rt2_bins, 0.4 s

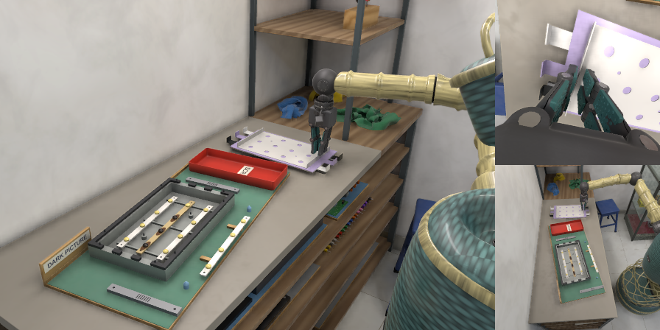R 691 -616 59, 0 1 -100, 100 4 0, 13. Camera 29 712 741, 52 -72 -46, -80 -59 1

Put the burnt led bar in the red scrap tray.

0 130 140 149 128 128 129 227
